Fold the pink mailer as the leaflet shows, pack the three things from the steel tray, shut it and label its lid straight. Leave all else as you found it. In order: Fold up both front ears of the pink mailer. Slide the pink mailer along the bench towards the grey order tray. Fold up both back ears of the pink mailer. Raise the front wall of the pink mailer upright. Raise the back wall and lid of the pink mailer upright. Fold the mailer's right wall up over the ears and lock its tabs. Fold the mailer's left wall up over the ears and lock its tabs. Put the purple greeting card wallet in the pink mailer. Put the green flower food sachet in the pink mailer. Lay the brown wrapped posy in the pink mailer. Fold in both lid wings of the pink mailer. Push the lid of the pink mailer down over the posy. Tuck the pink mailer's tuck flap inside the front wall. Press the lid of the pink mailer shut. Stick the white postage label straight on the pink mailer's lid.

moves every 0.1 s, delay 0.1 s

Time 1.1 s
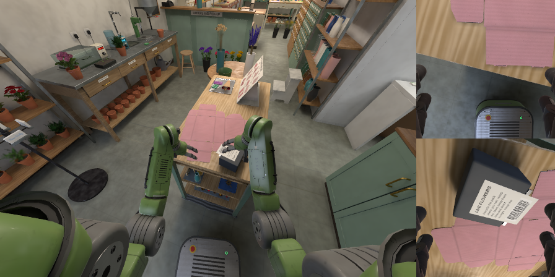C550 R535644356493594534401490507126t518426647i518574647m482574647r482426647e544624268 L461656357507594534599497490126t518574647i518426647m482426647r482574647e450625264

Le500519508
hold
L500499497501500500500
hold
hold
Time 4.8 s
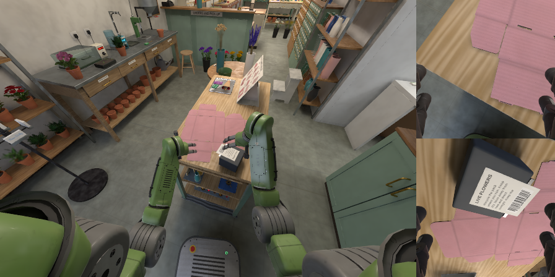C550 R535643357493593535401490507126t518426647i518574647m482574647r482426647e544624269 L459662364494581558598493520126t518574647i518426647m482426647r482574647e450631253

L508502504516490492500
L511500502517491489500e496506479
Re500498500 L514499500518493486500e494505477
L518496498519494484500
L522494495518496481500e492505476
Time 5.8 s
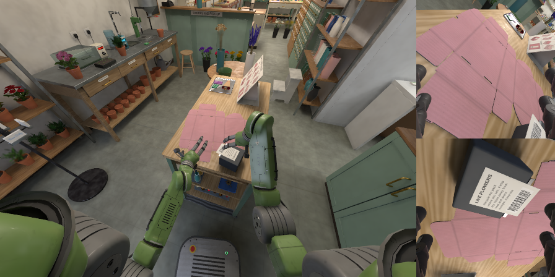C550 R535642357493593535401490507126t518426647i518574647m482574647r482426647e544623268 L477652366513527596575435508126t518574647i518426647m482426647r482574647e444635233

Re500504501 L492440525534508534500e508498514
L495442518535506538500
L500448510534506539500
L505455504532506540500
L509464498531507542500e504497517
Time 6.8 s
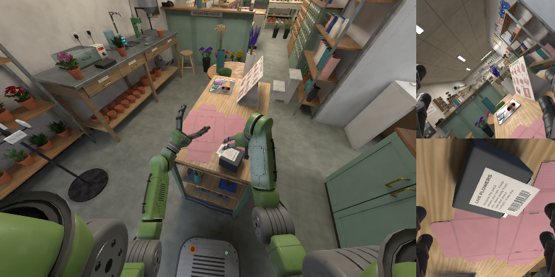C550 R535644357493593535401490507126t518426647i518574647m482574647r482426647e544624268 L480608371560467573556582491126t518574647i518426647m482426647r482574647e448635249

L484500487525502549500
L490513487517506546500
L505524485508512540500
L517533483499516534500
L518536482494516532500
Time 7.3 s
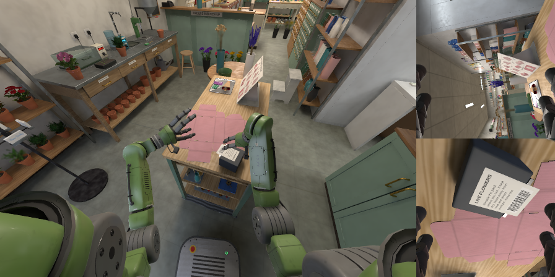C550 R535644357493593535401490507126t518426647i518574647m482574647r482426647e544624268 L478615363583506556479595521126t518574647i518426647m482426647r482574647e445633257

L510536483492514531500
L500534484491512529500
L491531485491510528500
L485526487492508527500
L481522489493506526500
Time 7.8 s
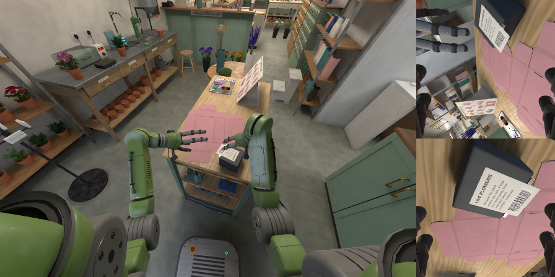C550 R535644357493593535401490507126t518426647i518574647m482574647r482426647e544624268 L480634355577553535439577517126t518574647i518426647m482426647r482574647e445629263

L478517491494504525500
L477512493495503522500
L477509494496502520500
L478506495496501518500
L480503495497500515500
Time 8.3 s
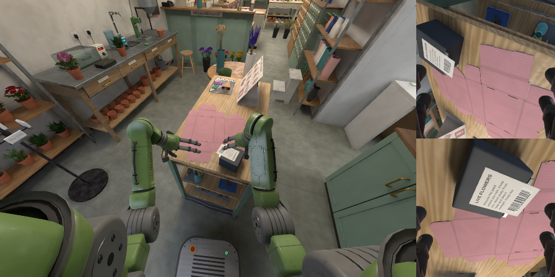C550 R535644357493593535401490507126t518426647i518574647m482574647r482426647e544624268 L466645350546586522411543516126t518574647i518426647m482426647r482574647e446623268

L482501496498500513500
L486500497498500511500
L489499498498500508500
L492499498499500505500
L495499499500500503500
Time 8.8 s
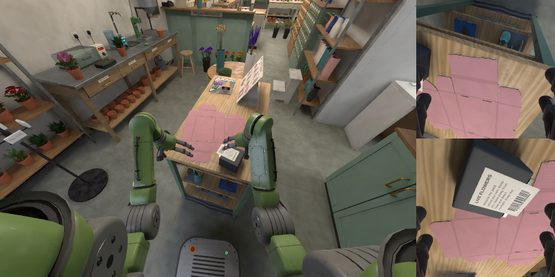C550 R535644357493593535401490507126t518426647i518574647m482574647r482426647e544624268 L457646349528594518404526514126t518574647i518426647m482426647r482574647e446621269

L499499499
hold
hold
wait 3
L500499498
hold
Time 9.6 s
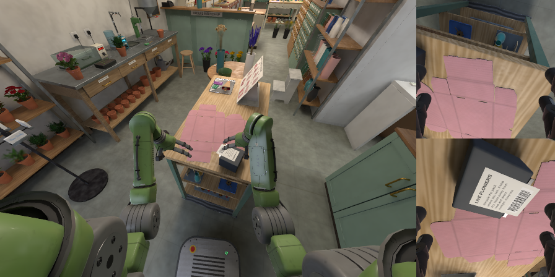C550 R535644357493593535401490507126t518426647i518574647m482574647r482426647e544624268 L456646349526595518404524514126t518574647i518426647m482426647r482574647e446621269

hold
hold
hold
R501500499501499499500
R503501499501497497500
R506503499501495494500
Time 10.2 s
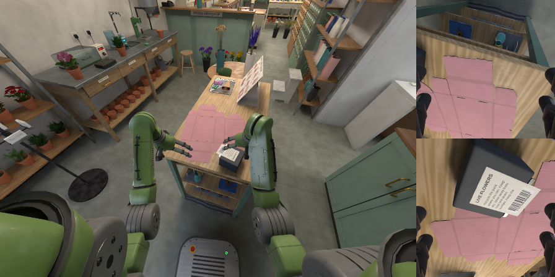C550 R536644357494593536400492505126t518426647i518574647m482574647r482426647e544625268 L456645348526595518404524514126t518574647i518426647m482426647r482574647e446621269

R508504499502493492500
R509504499502492490500
R511504499502490488500
R514505499502487485500
R516505499501485483500
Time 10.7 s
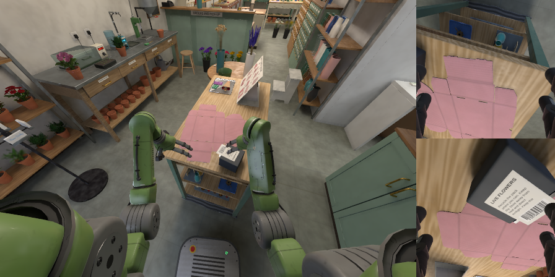C550 R542647357507592539402513487126t518426647i518574647m482574647r482426647e544626265 L456645349526595518404524514126t518574647i518426647m482426647r482574647e446621269

R517505499500483481500
R519504498500481478500
R521503498499480475500
R522501498498478473500
R522499497496476471500
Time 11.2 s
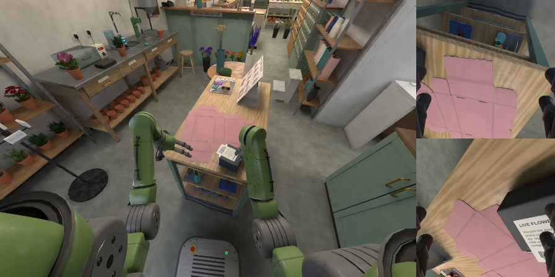C550 R553649357530585544427550453126t518426647i518574647m482574647r482426647e544627259 L456645349526595518404524514126t518574647i518426647m482426647r482574647e446621269

R522497497494475469500
R522494497492474466500
R522491497489473462500
R521488497487473459500
R523486496484473456500
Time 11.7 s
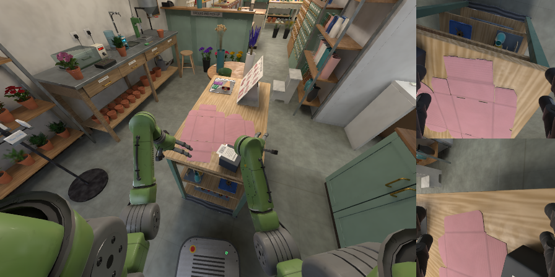C550 R566644356556564553501563423126t518426647i518574647m482574647r482426647e544628251 L456645349526595518404524514126t518574647i518426647m482426647r482574647e446621269

R524482494481474451500e503507480
R525479492477476446500e504509478
R524475490474478441500
R519472489470479434500
R507473492469480431500
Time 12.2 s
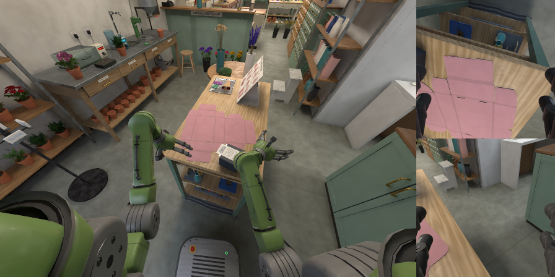C550 R579630353574519564567481428126t518426647i518574647m482574647r482426647e546630237 L456645349526595518404524514126t518574647i518426647m482426647r482574647e446620269

R491481500473480437500e505506472
R476493511480479450500e503509480 L500499499e500500501
R466504519488477465500e501507487 Le500495499
R459511523493474477500e500507493 Le500494498
R454515522494472485500
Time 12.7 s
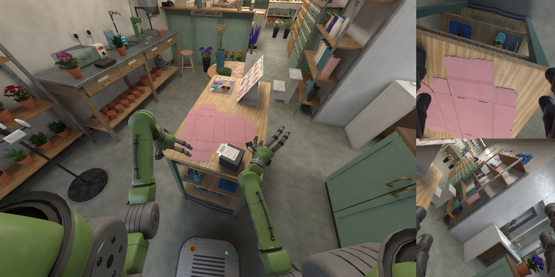C550 R564626360544489589540414469126t518426647i518574647m482574647r482426647e548632228 L456644349526595518404524514126t518574647i518426647m482426647r482574647e446618269

R452512519496472488500
R451504516498472488500 L500498499500500500500
R451494515499472488500
R454486514500472487500
R457482511500473486500
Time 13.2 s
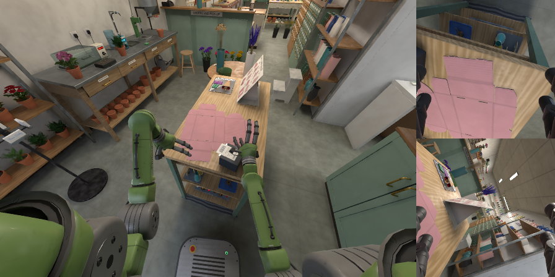C550 R536626370492488599526404491126t518426647i518574647m482574647r482426647e547634231 L456643349526595518404524514126t518574647i518426647m482426647r482574647e446618269

R460483506500474486500
R464487501499475485500
R469493497498477484500
R474498494497478483500
R479502490495479482500
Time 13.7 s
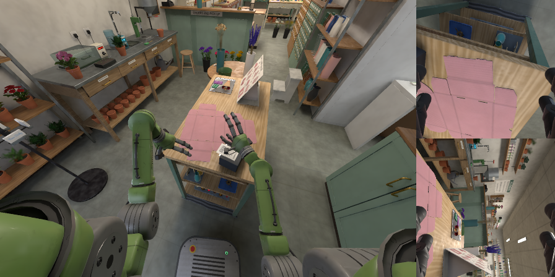C550 R516623370449501586497400499126t518426647i518574647m482574647r482426647e547632239 L456644349526595518404524514126t518574647i518426647m482426647r482574647e446618269

R486506488494481482500
R493509486494482482500
R499512485493483481500
R505513484493485481500
R510514484493487481500
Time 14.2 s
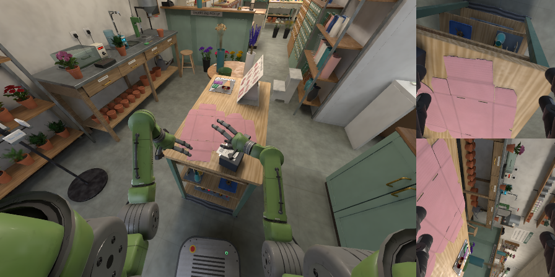C550 R512630362430532564461408503126t518426647i518574647m482574647r482426647e548627247 L456644349526595518404524514126t518574647i518426647m482426647r482574647e446618268

R516514484492489481500
R520514483492490481500
R524513483492491481500
R526512484492492481500
R529510485493493482500
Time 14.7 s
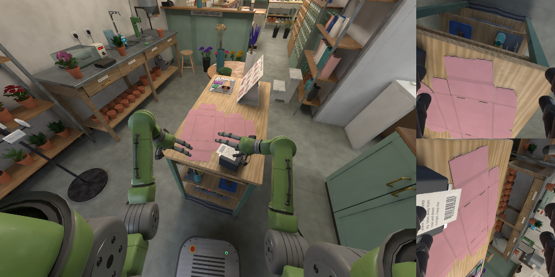C550 R522638353436561547433426505126t518426647i518574647m482574647r482426647e549623251 L456643349526595518404524514126t518574647i518426647m482426647r482574647e446618268

R530508486493494483500
R531506486493495483500
R531504487494496484500
R530503488494497486500
R529501489495498487500
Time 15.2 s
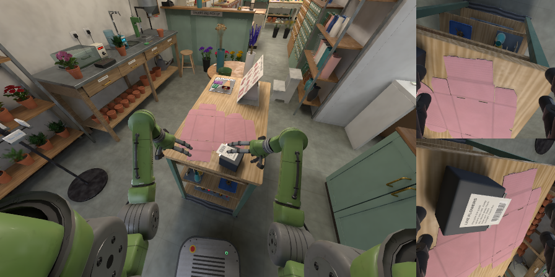C550 R541644345456584532412453504126t518426647i518574647m482574647r482426647e551617255 L456643349526595518404524514126t518574647i518426647m482426647r482574647e446618268

R526500490496498488500
R524500491496498489500
R521499492496499490500
R518498493497499492500
R515498494498499493500
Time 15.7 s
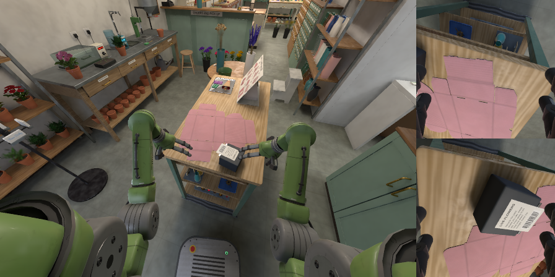C550 R553644341471593525405469504126t518426647i518574647m482574647r482426647e552615256 L456643349526595518404524514126t518574647i518426647m482426647r482574647e446618268

R512499495498500495500
R508499496498500497500
R504499498499500498500
R501499499
hold
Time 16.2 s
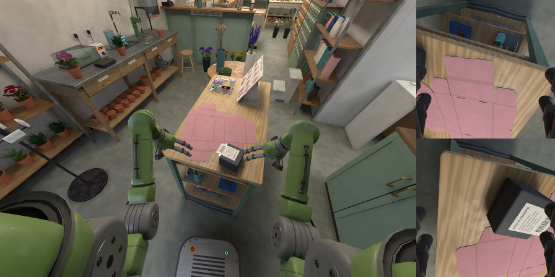C550 R558644339478595522403476504126t518426647i518574647m482574647r482426647e552613257 L456643349526595518404524514126t518574647i518426647m482426647r482574647e446618268

hold
hold
hold
R500499498
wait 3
R500508498t500506500i500495500m500495500r500505500 L500510498t500494500i500506500m500506500r500494500
R500516498501499500500t500511500i500489500m500489500r500511500 L500518498500500501500t500489500i500511500m500511500r500489500
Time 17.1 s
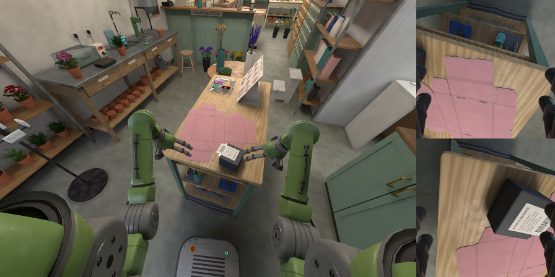C550 R558645339478595522403476504126t518428647i518572647m482572647r482428647e552614256 L456645349526595518404524514126t518572647i518428647m482428647r482572647e446619268

R500513499t500511500i500489500m500489500r500511500e500515500 L500513498t500489500i500512500m500512500r500488500e501506498
Rt500509500i500489500m500489500r500511500 L500503499t500491500i500511500m500511500r500489500
Rt500506500i500489500m500489500r500511500 L500500499t500494500i500511500m500511500r500489500
Rt500505500i500489500m500489500r500511500 Lt500495500i500511500m500511500r500489500
Rt500505500i500489500m500489500r500511500 Lt500495500i500511500m500511500r500489500
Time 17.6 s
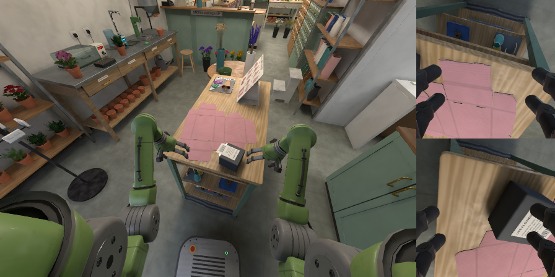C550 R558648339477595523403476503095t518442647i518554647m482554647r482446647e552617256 L456648348525595518404523514095t518558647i518446647m482446647r482554647e446620267

Rt500507500i500489499m500489499r500511499 Lt500493500i500511498m500511498r500489498
Rt500508500i500489494m500489494r500511494 Lt500492499i500511493m500511493r500489493
Rt500508500i500488489m500488489r500512489 Lt500491500i500512488m500512488r500488488 B500503497
Rt500508498i500488485m500488485r500512485 Lt500491498i500512486m500512486r500488486 B499508494
Rt500509494i500496493m500496493r500504493 Lt500491494i500504493m500504493r500496493 B499513490
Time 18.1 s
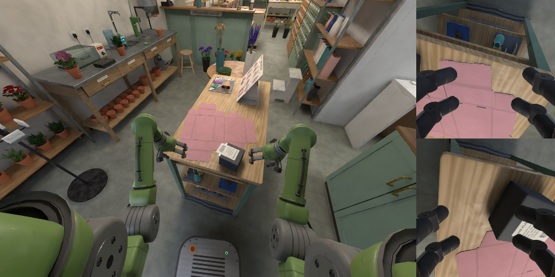C550 R558648339477595523403476503064t518454647i518535636m482535636r482465636e551617256 L456648348525595518404523514064t518545646i518466635m482466635r482534635e445620267

R497499498500500499500t500509491i500497494m500497494r500503494 Lt500491491i500504495m500504495r500496495 B498518487
Rt500509488i500498497m500498497r500502497 Lt500491488 B498522483
R497499499t500510493i500497499m500497499r500503499 Lt500489493i500505498m500505498r500495498 B498526480
Rt500509500i500489496m500489496r500511496 Lt500502501i500500499m500500499r500500499 B498530476
Rt500498502i500499500m500499500r500501500 Lt500501500 B498535473
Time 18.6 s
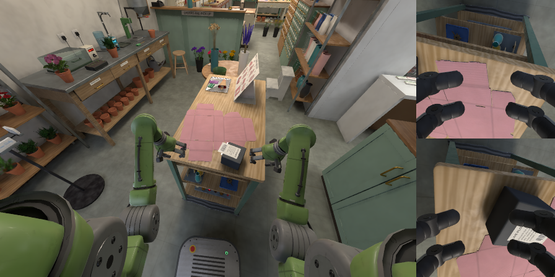C550 R558648339478595523403477503043t518470635i518529631m482529631r482471631e551617256 L456648349525595518404523514045t518532635i518471631m482471631r482529630e446620267

Rt500499496i500502500m500502500r500498500 Lt500499495i500499500m500499500r500501500 B497539470
Lt500494497i500508498m500508498r500492498 B497542467
Rt500502496 Lt500501500i500500501m500500501r500500501 B497546464
Rt500501498 Lt500499499i500499501m500499501r500501501 B497549462
Li500496501m500496501r500504501 B497552459
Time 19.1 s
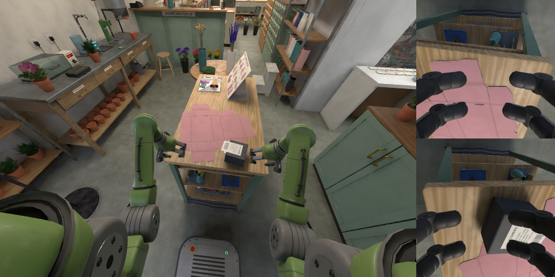C550 R558648339478595523403477503045t518469631i518530631m482530631r482470631e551617256 L456648349525595518404523514045t518532633i518471631m482471631r482529631e446620268

B497555457
Lt500500499 B497558455
B496561453
B496563450
B497565449
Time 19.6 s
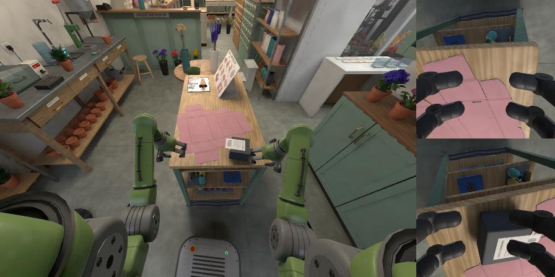C550 R558648339478595523403477503045t518469631i518530631m482530631r482470631e551617256 L456648349525595518404523514045t518531631i518470631m482470631r482530631e446620267

B497566448
B497568448
B496569447
B497569446
B497569445
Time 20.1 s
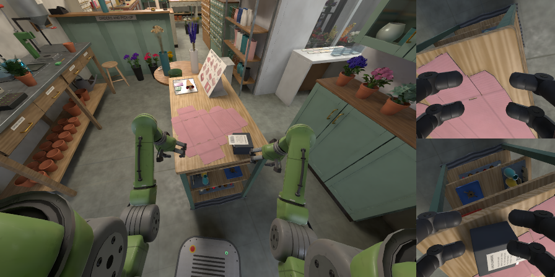C550 R558648339478595523403477503045t518469631i518530631m482530631r482470631e552617256 L456648349525595518404523514045t518531631i518470631m482470631r482530631e446620268

B497570445
B496569446
B496568447
B497568447
B497567448
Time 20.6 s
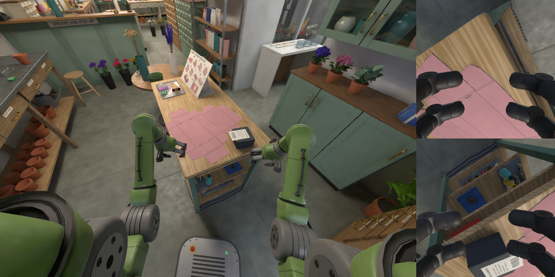C550 R558648339478595523403477503045t518469631i518530631m482530631r482470631e552617257 L456648349525595518404523514045t518531631i518470631m482470631r482530631e446620268

B497566449
B496563451
B497561452
B497559454
B497556456
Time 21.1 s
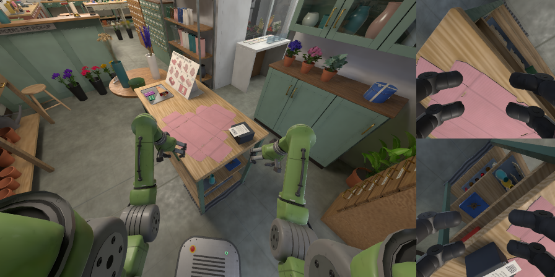C550 R558648339478595523403477503045t518469631i518530631m482530631r482470631e552617256 L456648349526595518404523514045t518531631i518470631m482470631r482530631e447620268

B496553458
B497550461
B497547464
B497543466
B497540469
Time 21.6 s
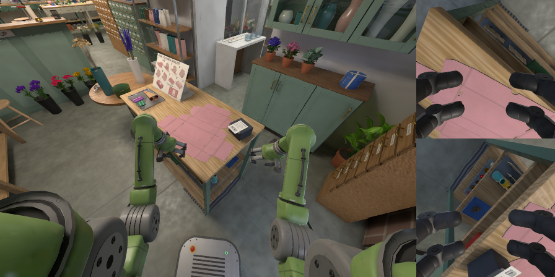C550 R558648339478595523403477503045t518469631i518530631m482530631r482470631e552617256 L456648349526595518404523514045t518531631i518470631m482470631r482530631e447620267

B498536472
B498532475
B498527479
B498523483
B498518486
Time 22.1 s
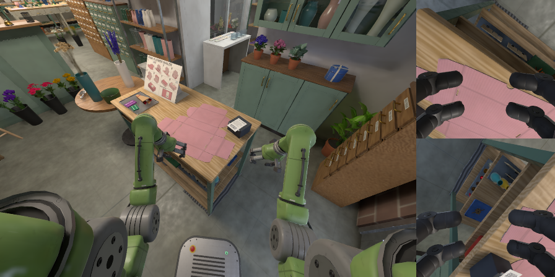C550 R558648339478595523403477503045t518469631i518530631m482530631r482470631e552617256 L456648348526595518404523514045t518531631i518470631m482470631r482530631e447620267

B498514489
B499509492
hold
B501503498
B503508497
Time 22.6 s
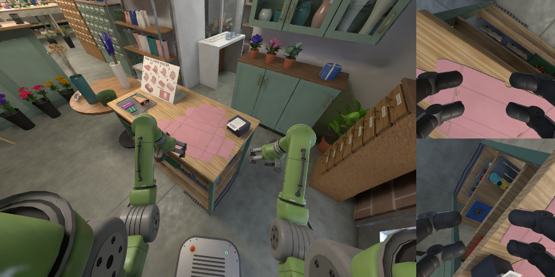C550 R558648339478595523403477503045t518469631i518530631m482530631r482470631e552617256 L456648349526595518404523514045t518531631i518470631m482470631r482530631e446620267

B506515494
B509522490
B512529487
B515536485
B517543482
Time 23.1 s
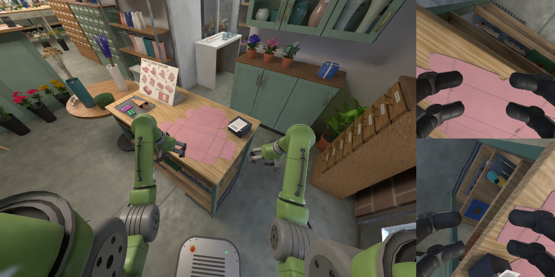C550 R557648339478595523403477503045t518469631i518530631m482530631r482470631e551617257 L455648349525595518404523514045t518531631i518470631m482470631r482530631e445620268

B519548479
B522552477
B524556476
B525559474
B526562473
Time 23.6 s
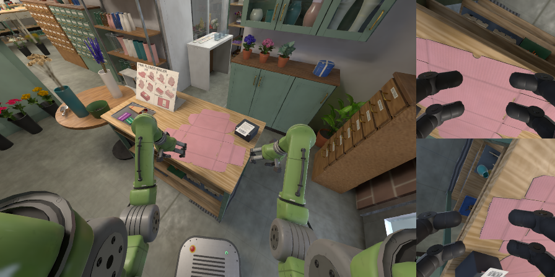C550 R558648339478595523403477503045t518469631i518530631m482530631r482470631e551617256 L456648349525595518404523514045t518531631i518470631m482470631r482530631e446620268

B527564472
B528565471
B528565471
B527564472
B527563473
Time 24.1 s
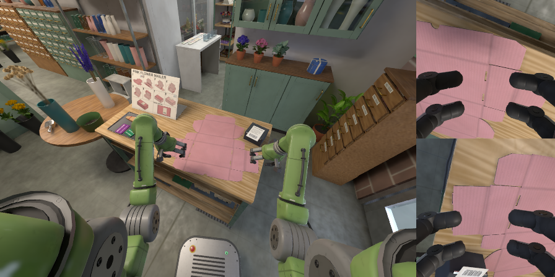C550 R558648339478595523403477503045t518469631i518530631m482530631r482470631e552617256 L456648349526595518404523514045t518531631i518470631m482470631r482530631e447620267

B526561474
B524557475
B522553476
B520549478
B518543481
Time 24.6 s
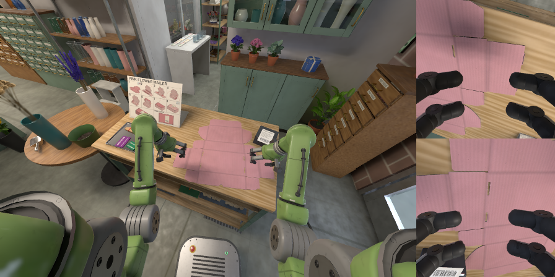C550 R558648339478595522403477504045t518469631i518530631m482530631r482470631e553617256 L456648348526595518404523514045t518531631i518470631m482470631r482530631e447620267

B516537484
B513531487
B509524490
B507517493
B504509495
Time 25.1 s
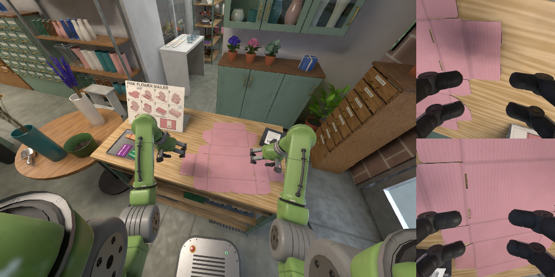C550 R559648338478595522403477504045t518469631i518530631m482530631r482470631e553617255 L457648348526595517404523514045t518531631i518470631m482470631r482530631e447620266

hold
hold
hold
hold
hold
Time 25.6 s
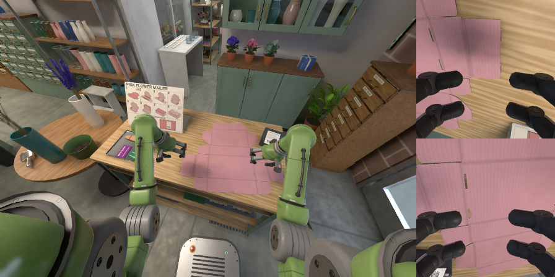C550 R558648339478595523403477503045t518469631i518530631m482530631r482470631e551617256 L456648349525595518404523514045t518531631i518470631m482470631r482530631e445620268

hold
hold
hold
hold
hold
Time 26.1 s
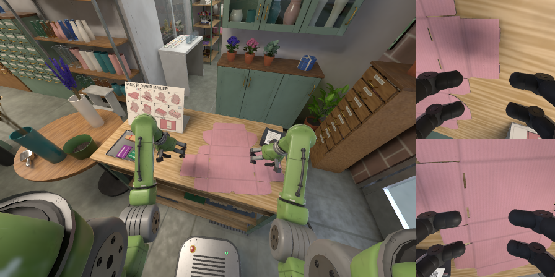C550 R558648339478595523403477503045t518469631i518530631m482530631r482470631e552617256 L456648348525595518404523514045t518531631i518470631m482470631r482530631e446620267

R504503495
R515511485500499500500
R527521472
R532526462500498500500
R527524462
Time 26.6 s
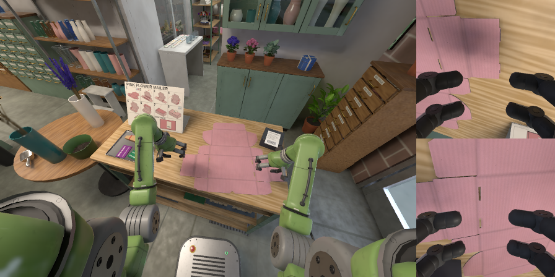C550 R568656328477595522403476502045t518469631i518530631m482530631r482470631e551621248 L456648348526595518404523514045t518531631i518470631m482470631r482530631e446620267

R515515474499499500500
R505505489
R500500498
hold
hold
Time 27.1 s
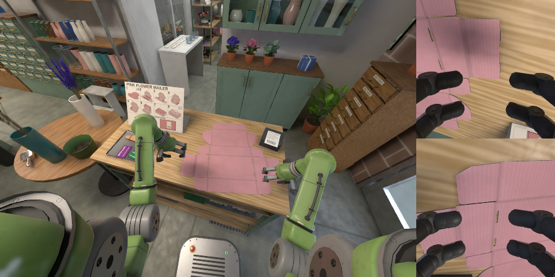C550 R572660322477595521403476501045t518469631i518530631m482530631r482470631e550623244 L456648349525595518404523514045t518531631i518470631m482470631r482530631e446620267

R500504499 L514510485500499500500
R500509499501500500500 L527521471
R501511498 L532525465500499500500
R501510498 L533524466500498499500
R500506500 L532525467
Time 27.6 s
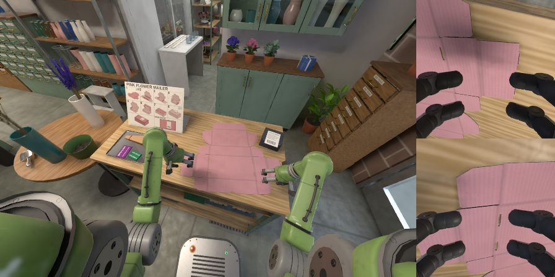C550 R572664322477595522403476501045t518469631i518530631m482530631r482470631e550625244 L469658336525595518403523512045t518531631i518470631m482470631r482531631e448626253

L529524470500499499500
L517515482
R499499499 L505505493
hold
L500500499500500500500
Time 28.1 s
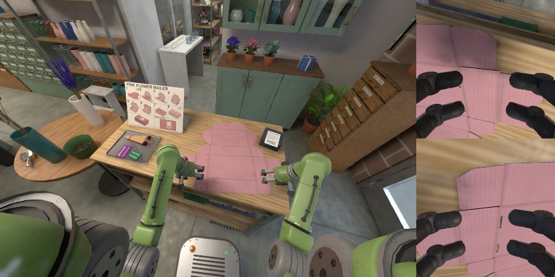C550 R572665322477595522403476501045t518469631i518530631m482530631r482470631e550625244 L477665328525595519403524511045t518531631i518470631m482470631r482530631e448629244

hold
hold
L499499500
R499499500 L499499502 B499499501
R498500503 L498499504 B496497501
R497500505 L497499506 B494495502
